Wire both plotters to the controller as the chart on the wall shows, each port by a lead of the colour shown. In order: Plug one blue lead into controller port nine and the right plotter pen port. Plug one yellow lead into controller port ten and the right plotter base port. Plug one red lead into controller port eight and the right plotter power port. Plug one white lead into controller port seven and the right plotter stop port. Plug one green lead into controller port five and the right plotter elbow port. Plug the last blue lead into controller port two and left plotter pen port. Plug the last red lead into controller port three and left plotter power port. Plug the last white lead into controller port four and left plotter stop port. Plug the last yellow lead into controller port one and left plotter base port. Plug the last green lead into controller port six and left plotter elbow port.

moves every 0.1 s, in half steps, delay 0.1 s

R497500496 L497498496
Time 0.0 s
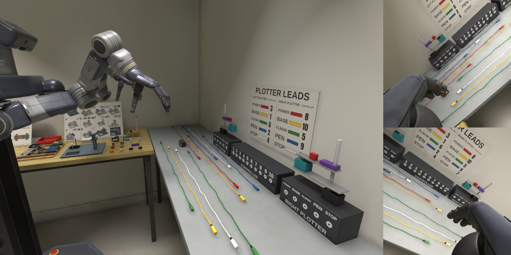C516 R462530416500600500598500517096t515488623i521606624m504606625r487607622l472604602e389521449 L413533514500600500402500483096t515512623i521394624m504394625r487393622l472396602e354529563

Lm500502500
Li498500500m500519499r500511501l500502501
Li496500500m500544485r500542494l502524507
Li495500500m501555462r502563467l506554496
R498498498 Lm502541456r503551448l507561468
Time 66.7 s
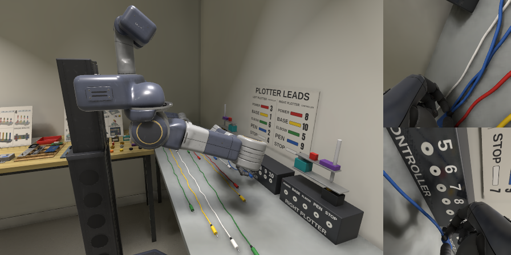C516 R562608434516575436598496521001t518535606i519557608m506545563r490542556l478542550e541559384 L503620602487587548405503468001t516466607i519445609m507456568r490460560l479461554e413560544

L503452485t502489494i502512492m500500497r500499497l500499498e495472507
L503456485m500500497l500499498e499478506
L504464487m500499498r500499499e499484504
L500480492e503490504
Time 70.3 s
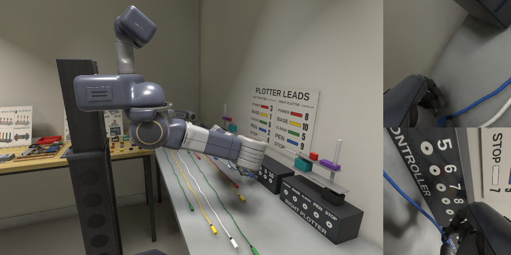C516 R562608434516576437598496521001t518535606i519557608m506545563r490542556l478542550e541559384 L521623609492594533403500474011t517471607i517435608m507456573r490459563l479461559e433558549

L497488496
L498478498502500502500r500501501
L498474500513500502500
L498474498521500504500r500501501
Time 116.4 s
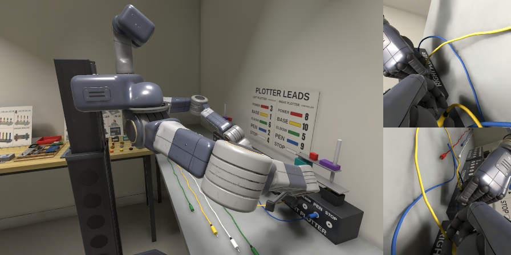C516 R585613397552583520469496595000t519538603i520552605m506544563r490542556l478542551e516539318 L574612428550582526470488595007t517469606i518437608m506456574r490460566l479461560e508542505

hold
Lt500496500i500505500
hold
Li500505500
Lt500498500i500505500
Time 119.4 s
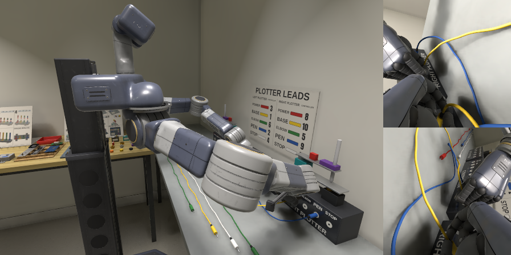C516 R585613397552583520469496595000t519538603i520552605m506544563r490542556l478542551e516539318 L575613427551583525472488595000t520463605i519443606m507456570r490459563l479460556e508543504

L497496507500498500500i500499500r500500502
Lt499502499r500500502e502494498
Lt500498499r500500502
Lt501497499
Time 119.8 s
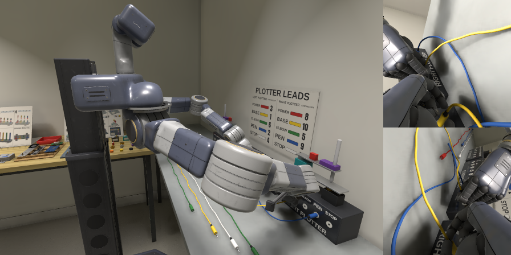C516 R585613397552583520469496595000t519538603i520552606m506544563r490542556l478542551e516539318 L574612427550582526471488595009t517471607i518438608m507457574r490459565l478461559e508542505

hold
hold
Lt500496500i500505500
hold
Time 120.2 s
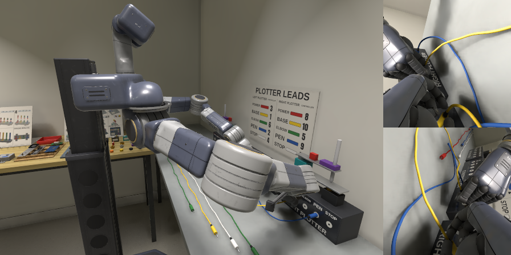C516 R585613397552583520469496595000t519538603i520552606m506544563r490542556l478542551e516539318 L574612427550582526471488595006t517468606i518438608m507457574r490459566l478461559e508541504

Li500505500
Lt500498500i500505500
Lt500498500i500505500
Lt500500499i500503499
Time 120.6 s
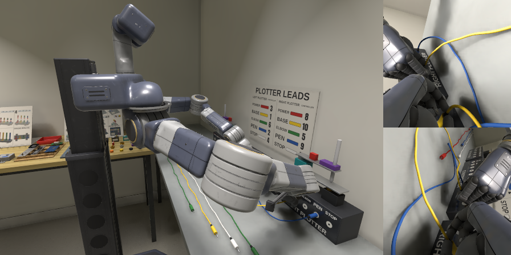C516 R585613397552583520469496595000t519538603i520552606m506544563r490542556l478542551e516539318 L574612427550583526471488595000t517465607i518443608m507457574r490459566l478461559e508541504

Lt501493495i502508494m500500498r500500498l501499498
Lt502486491i503513490m500500497r500500497
L505500503t502484490i503515489m500500497l501499497
L509498504t502486493i503513492m500500497r500500497
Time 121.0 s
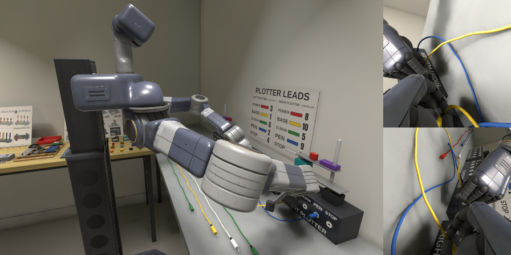C516 R585613397552583520469496595000t519538603i520552605m506544563r490542556l478542551e516539318 L574613427550583526471488595000t518462604i520448606m507457572r490459564l479460558e508541504

L513496506t501491497i501509496m500500497r500500497l500500498
L520496510t501492497i501508496m500500497r500500497l500500498
L527496515t501489495i502510495m500500497r500500497l500500498
L531498521t501487494i501512493m500500497l500499498
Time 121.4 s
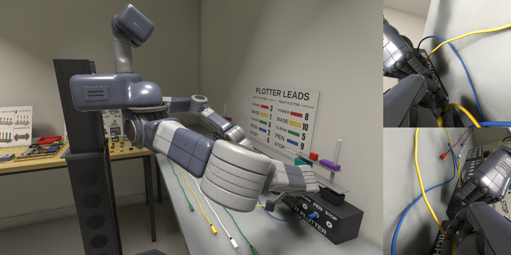C516 R585613397552583520469496595000t519538603i519552606m506544563r490542556l478542551e516540318 L575612428550583526471488595000t520461604i521448606m507456568r490460561l479460555e508542504

L535498522t500487494i501514491m500500497r500499497l500499498
L542496526t500485492i503515490m500500497l500499498
L542494528t500484491m500499498r500499498l500499498
L542494528t500484492m500499498r499499498
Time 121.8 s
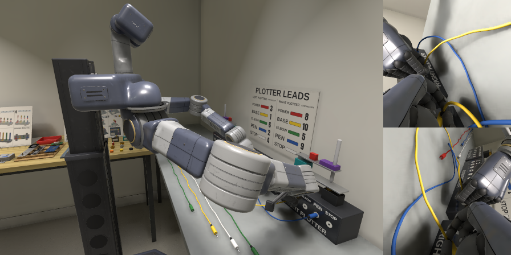C516 R585613397552583520470497595000t519538604i519552606m506544563r490542556l478542551e516540318 L575613427550583525473488595000t520460603i520449605m507456564r490459558l478459552e508542504

Lm500499499
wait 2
L522498516500498500500t500486493i503513492m500500501r500499500
L503500504500500502500t499494498i501504497m500501505r500500502l501502502e499494504
L500500500498498502500t498505502i499493501m499499507r500501505l501502507e503492495
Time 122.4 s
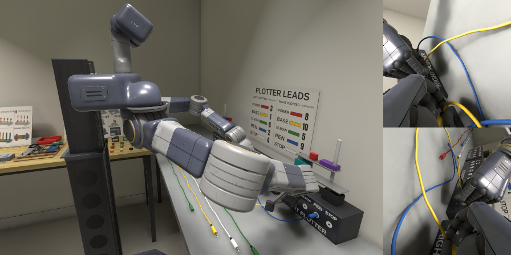C516 R585613397552583520469496595000t519538604i519552606m506544563r490542556l478542551e517540318 L575613427550583524473488596000t520460603i520449605m507455563r490458556l478458551e508543504

L500496500498496502500t497509504i498489502m499500508r500502509l500502505
L498492500t497510504i497488502m500500506
L496492503500496500500t497508503m500501504l500500502
Lt499503501i500498501
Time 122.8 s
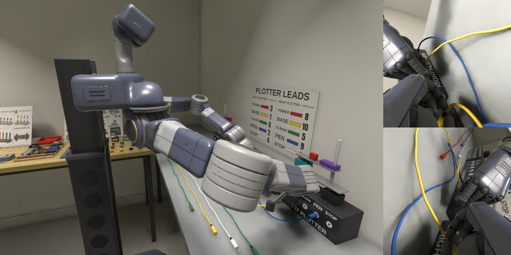C516 R585613397552583520469496595000t519538603i520552606m506544563r490542556l478542551e516539318 L575612427550583525472488595005t518467607i518439607m506456572r490460564l478461557e509541504

Lt500499499i500501500
Lm500500501l501500501
Ll501500501
Lt500496500i500504500
L500500502i501505500
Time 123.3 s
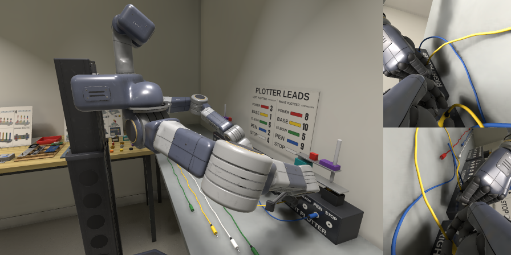C516 R585613397552583520469496595000t519538603i520552606m506544563r490542556l478542551e516539318 L574612427550583526470488595007t517469606i518437608m506456574r490460566l479461559e508541505

Li501505500
Lt501498500i501505500
Lt500498500i500505500
Lt500499498i500503498
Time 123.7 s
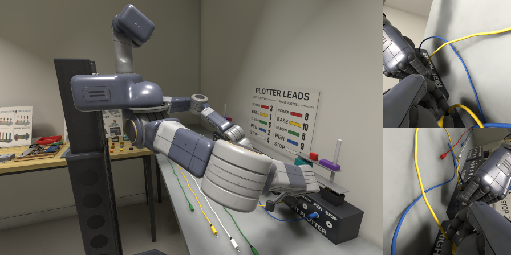C516 R585613397552583520469496595000t519538603i520552606m506544563r490542556l478542551e516539318 L574612427550583526470488595001t517465607i519443608m506456574r490460566l479461559e508541505

Lt501491494i502510493m500500497r500500498l500500499
Lt503483489i504516488r500500497l500500497
Lt503480487i504518487m500500497
L507500505t503479487i504519487m500500497r500500497l501499497
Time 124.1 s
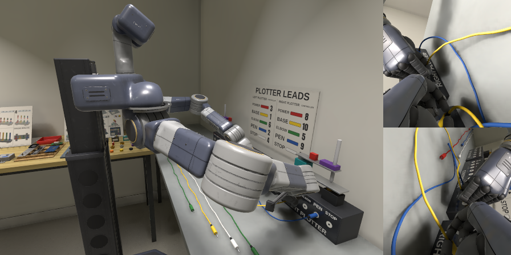C516 R585613397552583520469496595000t519538603i520552606m506544563r490542556l478542551e516539318 L574612427550583526470488595001t517466606i519444608m506456572r490460564l479461558e508541505

L512500508m500500497r500500497
L519500513m500500497l501499498
L523500516t502478485m500500497r500500497l500500498
L529502521
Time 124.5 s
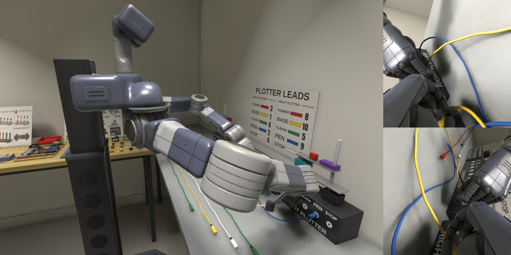C516 R585613397552583520469496595000t519538603i520552606m506544563r490542556l478542551e516540318 L575611427549583525471489595001t519467608i519445607m506456569r490460561l479460555e508541504

L531502524i503516491m500500497r500499497l500500498
L534502528t499478485i504517490m500500497l500499498
L538504529
Lm500499498r500499498l500499499
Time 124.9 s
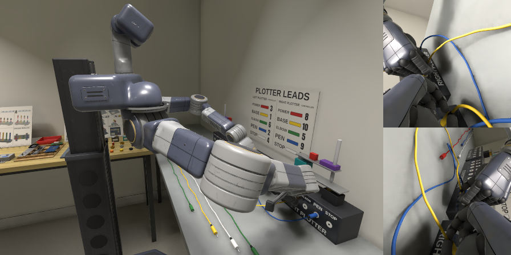C516 R585613397552583520469496595000t519538604i519552606m506544563r490542556l478542551e517540318 L576611428549584524472489595001t524466607i519446605m506456565r490459558l478459552e508541504

hold
L532504528
Lr500498499
L529504525t496483490i503513493r500499500
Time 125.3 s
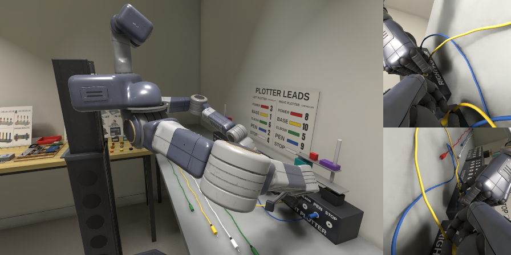C516 R585613397552583520469496595000t519538604i519552606m506544563r490542556l478542551e517540318 L577611428549584524472489595001t526466607i519446605m506455563r490458556l478458551e508542504

L515502515502500500500t498494497i501505498
L503502504t500501500i500499500r500501500e502494498
L496504501t500502500i500498500r500501500e502494498
L494504501t500504501i500497500
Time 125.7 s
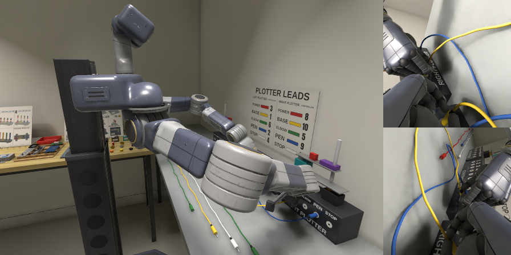C516 R585613397552583520469496595000t519538603i520552606m506544563r490542556l478542551e516539318 L577611427549583525472488595002t526467606i519445605m506455563r490458556l478458551e509541504

L490504502500498502500
L486504501t500503500
L490504500
L498502500t498500499i499498500m500501502r500501502l500501501
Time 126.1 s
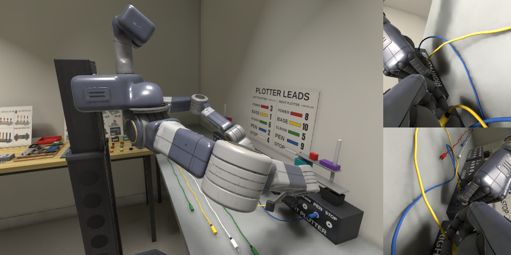C516 R585613397552583520469496595000t519538603i520552606m506544563r490542556l478542551e516539318 L574612427549584526471488595007t526471607i519442606m506455563r490458556l478458551e509541504

Lt494498499i499497501m500501506r500501504l501502503
Lt492498500i499497502l501502505
Lt492498500i499498502m500500506r500501506l500500504
Lt497499500i500498501m500500505l500500503
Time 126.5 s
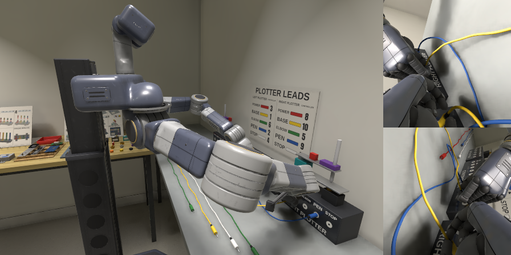C516 R585613397552583520469496595000t519538603i520552606m506544563r490542556l478542551e516540318 L574612427548584526471488595006t519469606i518439607m506456569r490459560l479461555e509541504

Lm500501504r500500504
Lm500500502r500500502l500500502
Lm500500502r500500502
Ll500500502
Ll501501502
hold
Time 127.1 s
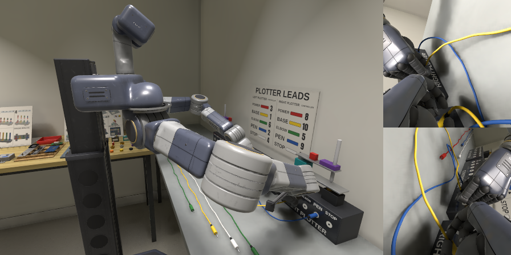C516 R585613397552583520469496595000t519538603i520552606m506544563r490542556l478542551e516540318 L574612427549584526471488595006t517468606i518438608m506457574r490460566l479461560e508541504

Lt500495500i500505500
hold
Li500505500
Lt500503500i501505500
Li501505500
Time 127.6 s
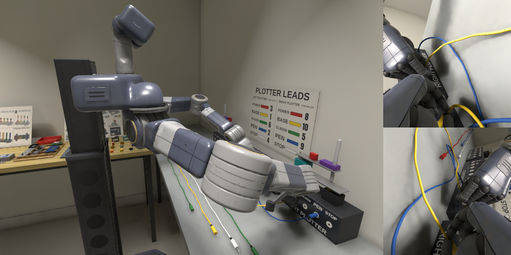C516 R585613397552583520469496595000t519538603i520552606m506544563r490542556l478542551e516540318 L574612427549584526471488595000t518464606i518442608m506457574r491460566l479461560e508541504

L502500502i501505500
Lt500497499i500503498l500500499
Lt501488495i501509494m500500497r500499498l500500498
Lt502482490i503514489r500500497l500500497
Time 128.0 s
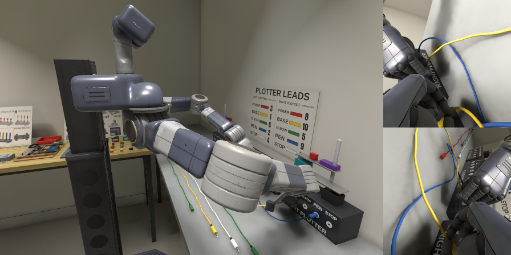C516 R585613397552583520469496595000t519538603i520552606m506544563r490542556l478542551e516540318 L574612427549584526471488595000t518466606i519447608m507457574r491460566l479461559e509541504

Lt501486493i502512492m500500497l501500497
L505500503t501490496i502509495m500500497r500500497
L509500506m500500497r500500497l501499497
L514502508t501490495i501510494m500500497
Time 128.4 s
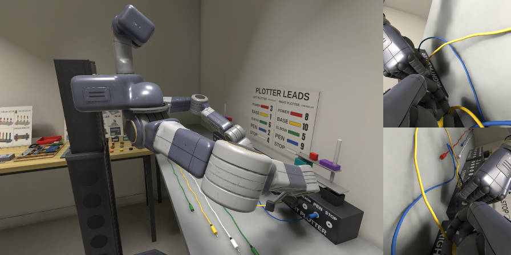C516 R585613397552583520469496595000t519538603i520552606m506544563r490542556l478542551e516540318 L574612427548584526471488595000t518464606i520447608m507457571r491460563l479461556e509541504

L519502513t500488493i501512492m500500497r499500497l500500498
L523502516t500486492i502514491m500500497r499500497l500500498
L529502521t501483491i504516490m500500497l500500498
L531502522t501482489i504517488m500500497r500499498
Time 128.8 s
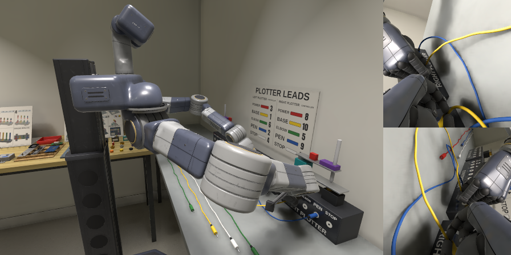C516 R585613397552583520469496595000t519538603i519552606m506544563r490542556l478542551e516540318 L575612427548584525472488595000t519464606i519447607m507456566r490460559l479460553e509541504

L531500524t501480488i504519487l500499499
L534500526m500499498l500499499
Lr500499499
Lm500499499r500499499l500499499
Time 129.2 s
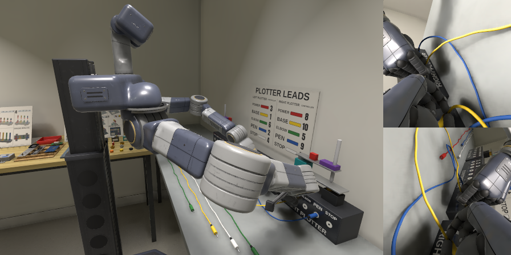C516 R585613397552583520469497595000t519538604i519552606m506544563r490542556l478542551e517540318 L576612427548584524472488595000t520464605i520447607m507455563r490459557l478459552e509542504

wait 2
R513498502500500500500t501516492i503485491r500501501l500500501 L517500515502498500500t501483490i503516489m500500501r500499500e502492498
R502498502t500507498i501495497m500500502r500499504l501499503 L505500503500500500500t499492496i501506495m500501505r500500503l500501501e502490498
R498496500t499496501i499508500m500499508r500498508l501498507 L502498502t498502500i499493500m500501509r500501508l501502506
R496490499t499491503i498512501m500499510r500499506l500498504 L498492500t498507503i498488501m500499508l500502505
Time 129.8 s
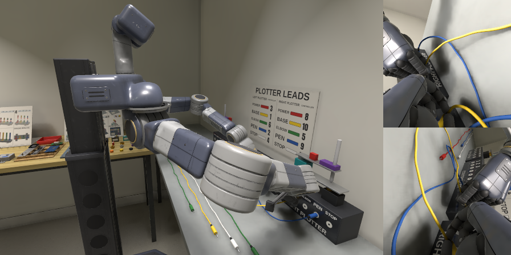C516 R585613397552583520469496595000t518538604i519553607m506544563r490542557l478541552e516539318 L576612427548584524473488595000t519464605i519447607m507456564r490458557l478459551e509541504

R487478498t499490504i498512501m500498505r500500503l500499502 L491476496t498509504i498487502m499500506
R476464494t499490503m500499503r500500502l500500502 L480462492t497509503i498492501m499500504r500500502l500500502
R461450489t500497500i500502500m500500502r500499503 L462452485t498504500i499498500m500500501r500500502
R451444489t500501499i500499500m500501503r500500502 L448446486t500500499i500501500m500500501l501500502
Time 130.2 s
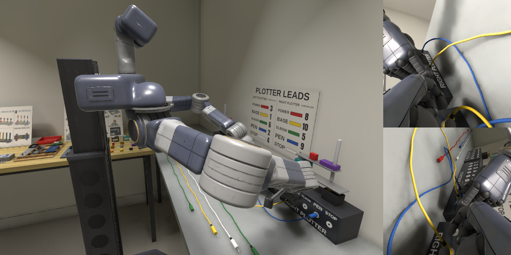C516 R584610397552583520469497595009t518530607i518565608m506543572r490541563l478539556e513535316 L575609426548584524472488595010t518470608i518435608m506456573r490459564l478461556e509538505

R446458506502500502500r500500502l501500501 L442458513500498500500t500498499l500500502e486468531
R449478530503502506500r500500501l501500501 L438478549500494500500e474476554
R459490543506506511500 L444490576500488500500t500499499l500500501e464484566
R468494545511508514500 L453494591498484500500e455488572
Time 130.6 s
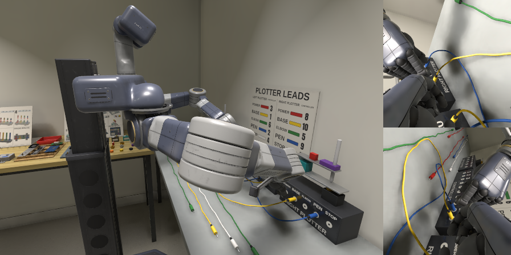C516 R572600397551584521470495595010t518529607i517565608m506543574r490540566l479539559e507527312 L562600429548584525471489595011t517471607i517435608m506456574r490459566l478461559e505532512

R473494540513508514500 L458498598498482500500e447496574
R477494537514508511500 L462498599500480498500e441500573
R479496539514510511500 L462500599500478498500e436498568
R481498540514510511500 L464500599500478498500
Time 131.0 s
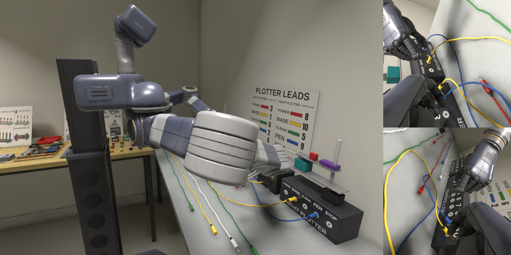C516 R566599407543586525478483596010t518529607i517565608m506543574r490540566l479539559e508527313 L552599450545584530458490590010t517471606i517435608m506456574r490459566l478461559e493531529

R483498538514510509500 L466498598500478498500
R483498538514512509500 L464498599498476500500
R483498538514512509500 L465498601498474500500e417492547
R483498538514514508500 L465498601500474498500e412492542
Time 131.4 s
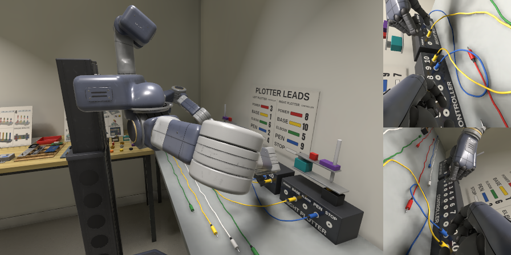C516 R562599415538587531488471595010t518529607i517565608m506543574r490540566l479539559e511530314 L544599472540584537443492581010t517471606i517435608m506456574r490459566l478461559e476531542

R483498538511516506500 L464500599500474498500e409496536
R483498538511518504500 L464500599500472498500e412494527
R483498540511520502500 L464498599500472498500
R482498542510522500500 L466498598498472498500
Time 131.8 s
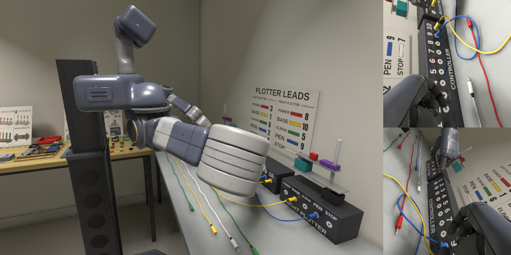C516 R559599423538586535499463593010t518529607i517565608m506543574r490540566l479539559e514533316 L538599492534584542429494570010t517471606i517435608m506456574r490459566l478461559e455530550

R482498544506524499500 L466498598498472498500
R482496544504526499500e558476556 L464498599500472498500e418492500
R482496544500530498500 L464500599500472498500e422490497
R482498542497532496500 L464500599499472496500e429488491
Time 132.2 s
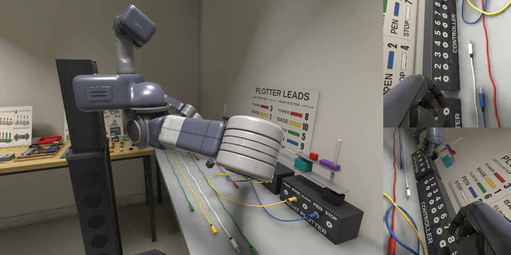C516 R555598434544584532518457589010t518529607i517565608m506543574r490540566l479539559e524530325 L529598518525584548414496551010t517471606i517435608m506456574r490459566l478461559e435529552

R482498542493534495500 L464498599500470498500e437488490
R482498542489534496500 L466496598498470498500e445490488
R483498540487536496500 L466498596498472498500e453490487
R485498538485536497500 L465498594500474498500e463490487
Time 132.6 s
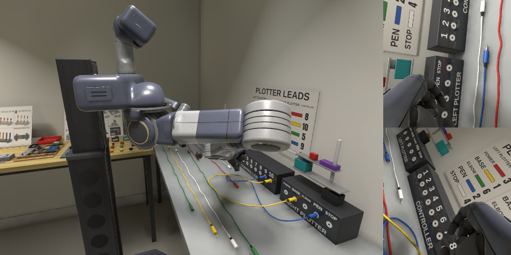C516 R552598442551584518536460584010t518529607i517565608m506543574r490540566l479539559e538528347 L521598537516584551406498533010t517471606i517435608m506456574r490459566l478461559e420526549

R485498529485528499500 L472498575500480498500
R490498520490520500500 L479498557500484498500
R491498518492518500500 L481498547500486498500
R493498518492518500500 L482496544500488498500
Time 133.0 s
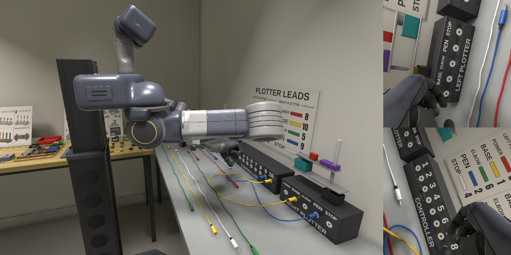C516 R549598449554584496556468576010t518529607i517565608m506543574r490540566l479539559e544532369 L514599558507585552401500514010t517471606i517435608m506456574r490459566l478461559e413524547

R493500518492518500500e502508561 L483496548500488500500
R491500518492518502500 L483498548500488500500
R491500518490516502500 L483498546500488498500
R491500516490516500500 L481496547500486498500
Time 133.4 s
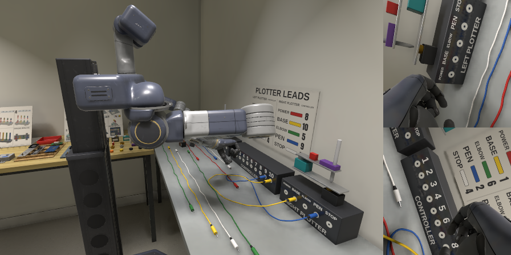C516 R547598453552584483566473570010t518529607i517565608m506543574r490540566l479539559e545535382 L510598569503585552400501505010t517471606i517435608m506456574r490459566l478461559e411523546

R491502516492518500500 L481496547500486500500e500490498
R491504518492518502500 L483498546500488500500e504488499
R493504518491516504500 L485498546500490498500e502492500
R491502516491516504500 L483498546500490498500e502494500
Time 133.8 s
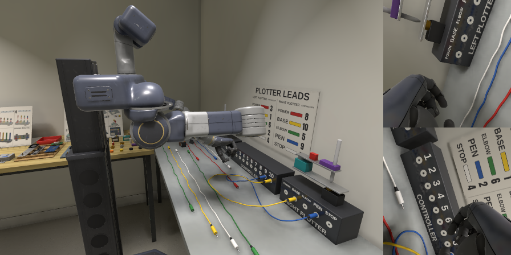C516 R545599457548583470575479562010t518529607i517565608m506543574r490540566l479539559e543538394 L506598580498586552400501494010t517471606i517435608m506456574r490459566l478461559e410522545

R491504516490516502500 L481498547500490500500
R491506516492516502500 L481498547500490500500
R493508516492516502500 L483498546500490498500
R493508518491516504500 L483500546500490498500
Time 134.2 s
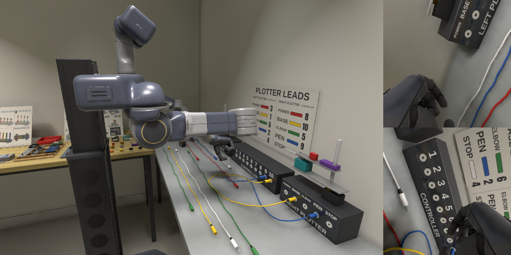C516 R544600460542581460582484555010t518529607i517565608m506543574r490540566l479539559e540540403 L502598590495586551401502488010t517471606i517435608m506456574r490459566l478461559e410520545

R491508518491518504500 L482506544500490500500
R491512518493518504500 L482512544500490500500e511508506
R491514518493516504500e477508541 L482514544500490498500e514510508
R491514518491516504500 L484516544502492498500e512516508
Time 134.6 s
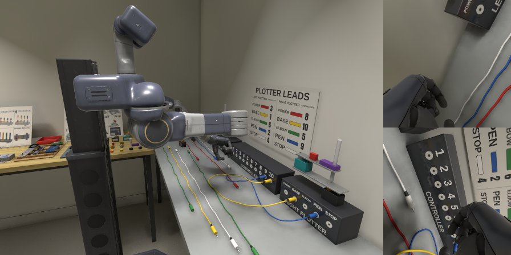C516 R541603465533579448590491542010t518529607i517565608m506543574r490540566l479539559e536544413 L498600602492586550402503479010t517471606i517435608m506456574r490459566l478461559e412521546

R489522525491516504500 L481530551502492500500e516526511
R486534531493516504500 L478546555500490500500e523534514
R487536529 L483546546
R490530522500502500500 L488536531
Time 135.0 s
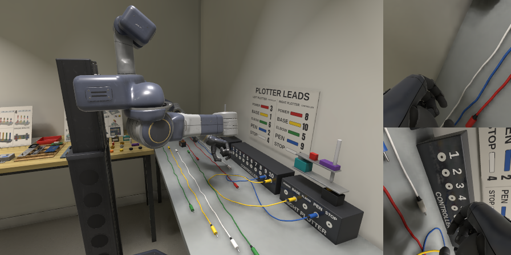C516 R539608470523576439595496531010t518529607i517565608m506543574r490540566l479539559e528547423 L494607613489587549404503472010t517471606i517435608m506456574r490459566l478461559e415525548

R496516511 L492518514
hold
hold
hold
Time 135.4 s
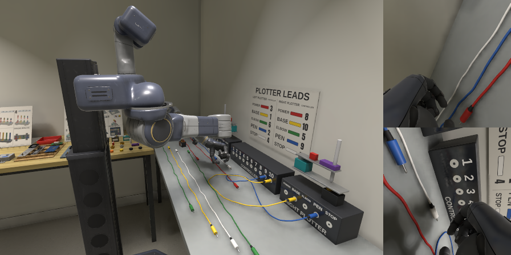C516 R538612474522576438595497530010t518529607i517565608m506543574r490540566l479539559e525550426 L492613618489587549404503472010t517471606i517435608m506456574r490459566l478461559e417530549

R498498498
L497498496
R497498496 L496496493
hold
hold
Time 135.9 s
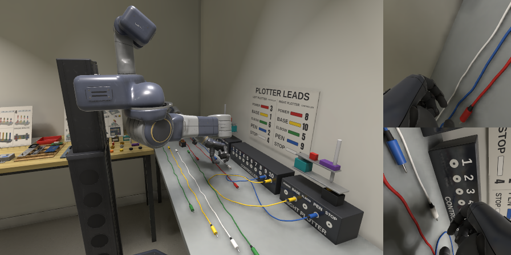C516 R537612474522576438595496530010t518529607i517565608m506543574r490540566l479539559e525550426 L492613618488587549404503472010t517471606i517435608m506456574r490459566l478461559e416529549

hold
L500518500500494500500
L500536500500488500500
L502540498500488498500
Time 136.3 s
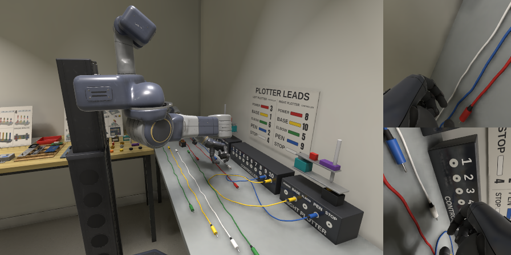C516 R537612474522576439595496530010t518529607i517565608m506543574r490540566l479539559e525550426 L492614618488587549405503470010t517471606i517435608m506456574r490459566l478461559e417531549

L500534500500492498500
L498526498502496500500
L499518496
L499508496
